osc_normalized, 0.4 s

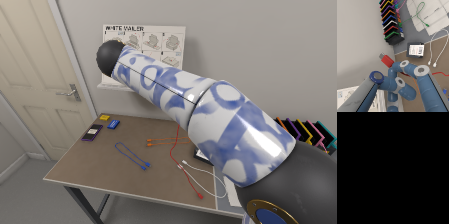R 441 169 471, 51 -61 -61, -32 52 -79, 13, tips 0 28 102, 5 4 143, -7 3 144. Base. Camera 26 166 721, 79 13 -60, 17 -99 0

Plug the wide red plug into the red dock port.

[0.063, 0.103, 0.507, -0.102, -0.054, 0.225, 0.88, 0.000, 0.000, 0.000, 0.000, 0.000, 0.000, 0.000, 0.000, 0.000, 0.000, 0.000, 0.000]
